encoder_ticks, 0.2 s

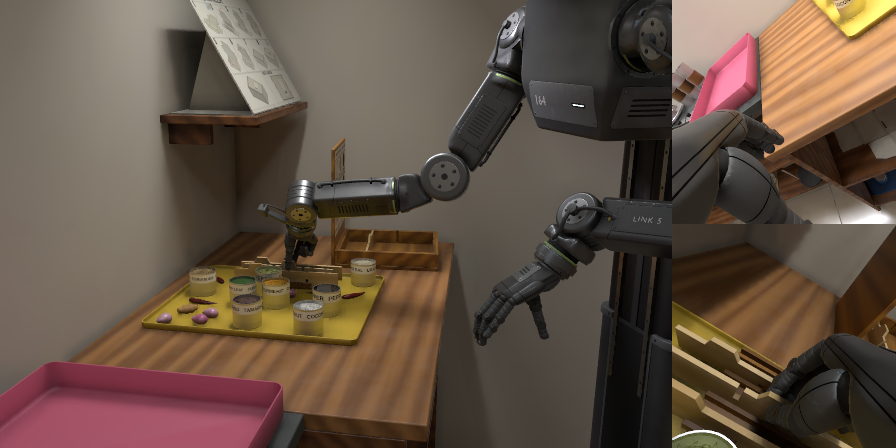R joints 26 0 29 61 -52 -74 103, 502 -448 49, 23 -11 -97, -43 -90 0, 0, tips 12 33 104, 21 45 105, 6 46 105, -8 34 50, -17 31 48. L joints -7 54 -59 135 -16 -67 68, 268 150 102, 0 0 -100, -98 18 0, 81, tips 13 10 103, 18 -89 104, 3 -90 105, -11 -90 102, -24 -88 86. Torso joints 931. Base. Camera 770 1065 521, -23 -94 -24, -97 24 0
2342,2042,2376,2743,1462,1209,3225,0,12,33,104,21,45,105,6,46,105,-8,34,50,-17,31,48,1970,2658,1382,3583,1866,1290,2820,81,13,10,103,18,-89,104,3,-90,105,-11,-90,102,-24,-88,86,931,0,0,2048

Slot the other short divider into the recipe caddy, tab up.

2334,2030,2376,2823,1468,1167,3170,0,14,51,97,18,35,101,5,38,101,-8,34,50,-16,31,49,1969,2658,1382,3583,1866,1290,2820,81,13,10,103,18,-89,104,3,-89,105,-11,-90,102,-24,-88,86,931,0,0,2048
